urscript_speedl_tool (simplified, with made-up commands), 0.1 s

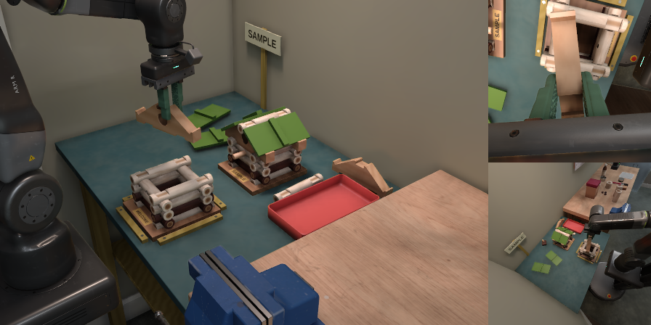R -163 492 1015, 0 100 -1, -62 -1 -79, 25. Base. Camera 743, -1 52 85, 100 1 0

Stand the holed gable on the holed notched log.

speedl(in_tool([0.037, 0.178, 0.061, 0.02, -0.01, 0.72]), a=5)
rq_move(255)
set_base([0.000, 0.000, 0.00])
